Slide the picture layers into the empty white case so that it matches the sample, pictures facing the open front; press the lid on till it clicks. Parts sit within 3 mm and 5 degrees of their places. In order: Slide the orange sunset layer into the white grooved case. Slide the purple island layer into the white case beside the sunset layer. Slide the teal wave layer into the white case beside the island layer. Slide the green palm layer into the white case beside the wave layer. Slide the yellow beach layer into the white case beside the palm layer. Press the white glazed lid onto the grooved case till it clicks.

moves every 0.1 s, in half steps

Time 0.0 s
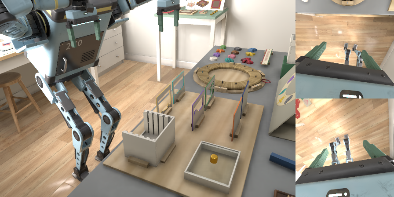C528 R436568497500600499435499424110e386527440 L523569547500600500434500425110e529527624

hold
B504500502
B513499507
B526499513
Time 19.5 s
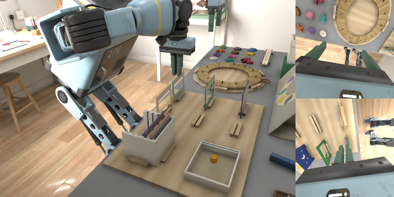C528 R524587455500600499412500547007e464534402 L575569536500600500451500413110e564527612

R526498576
R516500550
R508500523
hold
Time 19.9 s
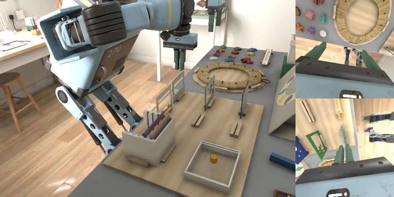C528 R526587464500600500412500548007e473532408 L575569536500600500451500413110e564527612

hold
hold
R496508498500500500519
R492516499
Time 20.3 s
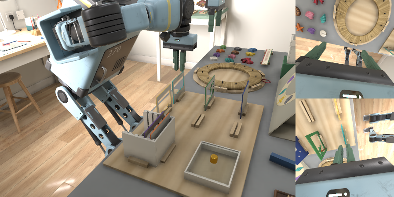C528 R526589463500600500412500548019e473532407 L575569537500600500451500413110e564527612

R494520499
R497522501
R500526500
R502526501
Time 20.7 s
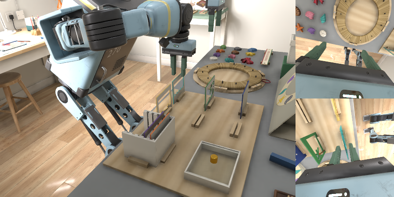C528 R525594463500600500412500548026e473535407 L575569536500600500451500413110e564527612

R503522497
R506516496
hold
R503502499
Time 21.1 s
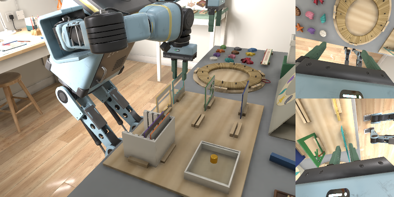C528 R526597463500600500412500548026e474537407 L575569536500600500451500413110e564527612

hold
hold
R500500500500500500474
hold
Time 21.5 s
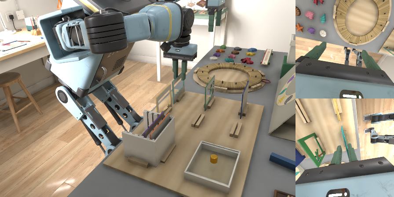C528 R526597463500600500412500548012e474537407 L575569536500600500451500413110e564527612

hold
hold
R499494502
R499468502
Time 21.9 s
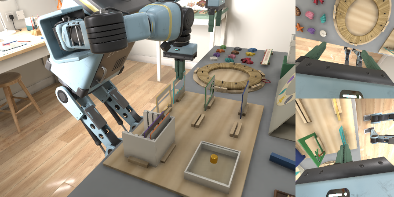C528 R526595463500600500412500548002e474537407 L575569536500600500451500413110e564527612

R497440501
R489420506e489456506
R475412509e482450506
R464416493499500502500e469460496
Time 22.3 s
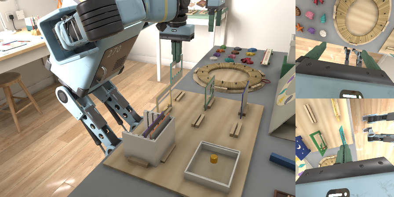C528 R523578464500600499412500548002e471528407 L575569537500600500451500413110e564527612

R459432469497498501500e454472485
R461458438497500501500e442492473
R467484414498500504500e434510465
R472498403498500504500e434518467
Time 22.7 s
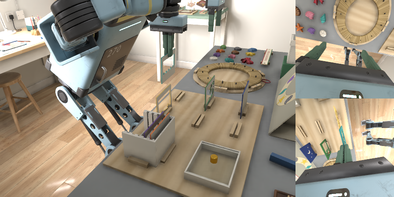C528 R515570449498600498412499547002e459526402 L575569536500600500451500413110e564527612

R473500401
R472500403496500500500
R474500404
R474502402497500503500
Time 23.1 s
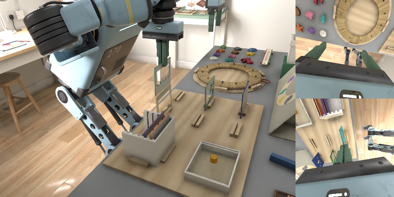C528 R509570427498600496412500547002e444531396 L575569536500600500451500413110e564527612

R472502403e446516488
R472500403497500501500e447514491
R472498403496500500500e453514493
R473500406e459514495
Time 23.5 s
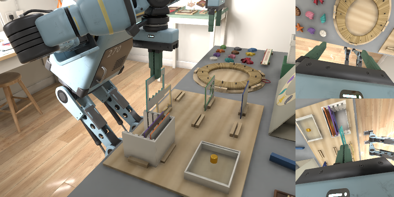C528 R503570406497600495412500547002e433535394 L575569536500600500451500413110e564527612

R474502408497500501500e467514497
R478508423e475510498
R482514445497500501500
R490510472
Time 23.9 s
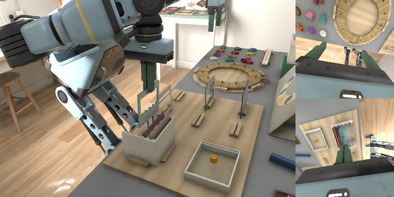C528 R498572391496600494412499547002e426538393 L575569536500600500451500413110e564527612

R497504492
hold
hold
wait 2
R500510500
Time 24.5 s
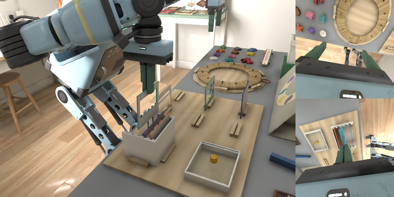C528 R498572391496600493412500547002e426538393 L575569536500600500451500413110e564527612

R501518498
R503520499
R502518501
R498520499503502497500
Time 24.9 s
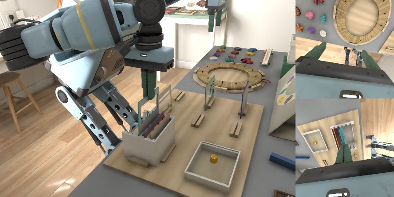C528 R499577390496600494412500547002e425539393 L575569536500600500451500413110e564527612

R497526497506502496500
R496540494509500495500
R497554492508500497500
R498560495505500498500
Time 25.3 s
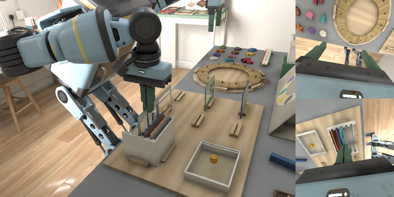C528 R498586389499600500412499548002e422543392 L575569536500600500451500413110e564527612

R498558499
R500544500
R500528500
R500514500
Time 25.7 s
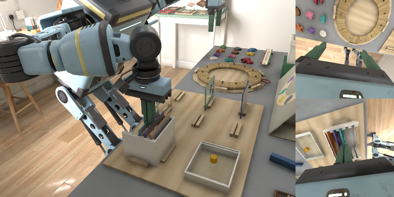C528 R498595389499600500412499548002e421547392 L575569536500600500451500413110e564527612

hold
hold
R500502500500500500510
R500502500500500500507
hold
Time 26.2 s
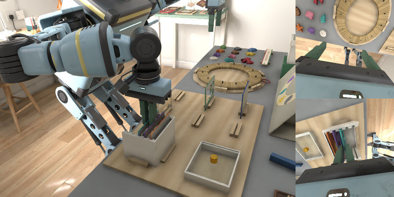C528 R498595389499600500412499548007e421547392 L575569536500600500451500413110e564527612

hold
R500484500
R500456500
R513452514
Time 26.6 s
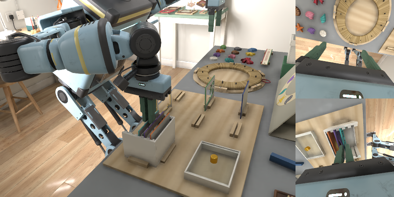C528 R498591389499600500412499548007e421546392 L575569536500600500451500413110e564527612

R539476541e541478500
R560496563
R568500570
R567500572
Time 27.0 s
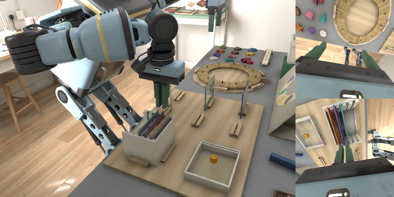C528 R509588401499600500412499548007e433542392 L575569536500600500451500413110e564527612

R567498572
R567498572e574484514
R567500572e575482519
R567500572
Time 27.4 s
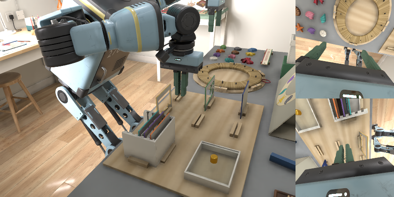C528 R524588417499600500412499548007e450539396 L575569536500600500451500413110e564527612

R569500573
R569500573
R567498572
R565498571501500498500
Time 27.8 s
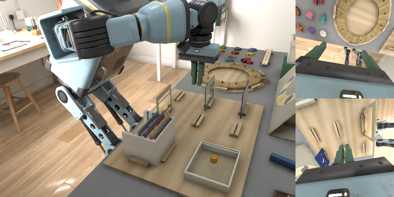C528 R539588433499600500412499548007e468538403 L575569536500600500451500413110e564527612

R565500571e571488548
R559500565
R548498551
R532500533
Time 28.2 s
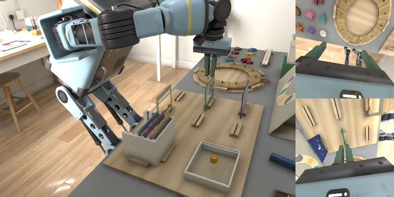C528 R551587447499600500412500548007e482536413 L575569537500600500451500413110e564527612

hold
R502500501
hold
hold
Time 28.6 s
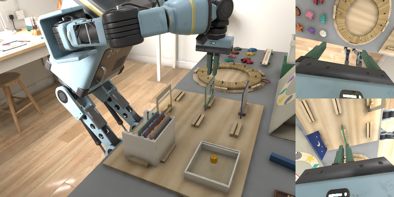C528 R553587449500600500412500548007e484536415 L575569536500600500451500413110e564527612

R496508500500500500519
R493516501
R494520499
R498520499
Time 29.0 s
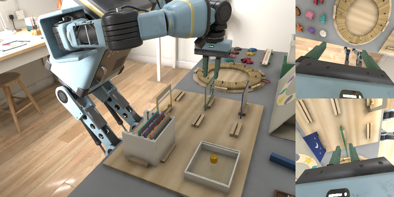C528 R552591449500600500412500548026e483537414 L575569536500600500451500413110e564527612

R500524500
R503528499
R503524497
R506516496
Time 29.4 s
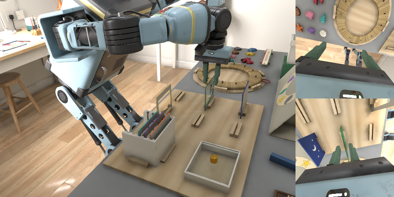C528 R552596449500600500412500548026e483540413 L575569536500600500451500413110e564527612

hold
hold
R500500500
hold
R500500500500500500474
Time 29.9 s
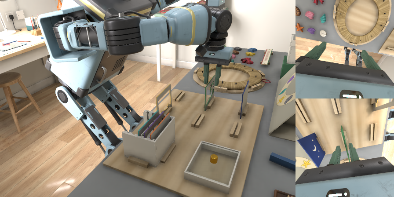C528 R553596449500600500412500548024e484541414 L575569536500600500451500413110e564527612

hold
hold
hold
R500496500
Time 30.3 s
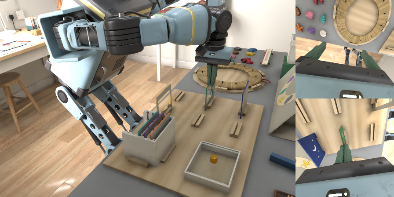C528 R553596449500600500412500548002e484541414 L575569536500600500451500413110e564527612

R500470500
R497440497
R476432479
R455440459
